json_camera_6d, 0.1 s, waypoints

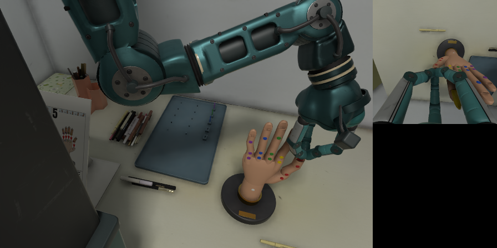R 233 54 451, 2 75 66, -74 -43 51, 0, tips 0 -5 151, 6 3 151, -7 4 152. Base. Camera 553, 3 -74 -67
{"arm": {"position": [0.233, 0.054, 0.451], "rotation": [-0.670, 0.496, -0.553, -0.742, -0.431, 0.513], "gripper": 0.000, "thumb": [0.000, -0.005, 0.151], "index": [0.006, 0.003, 0.151], "middle": [-0.007, 0.004, 0.152]}, "base": [0.000, 0.000, 0.000]}

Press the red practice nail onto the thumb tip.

{"arm": {"position": [0.231, 0.062, 0.459], "rotation": [-0.674, 0.484, -0.558, -0.739, -0.440, 0.510], "gripper": 0.021, "thumb": [-0.002, 0.014, 0.139], "index": [-0.019, -0.008, 0.133], "middle": [0.020, -0.013, 0.129]}, "base": [-0.001, 0.000, 0.000]}
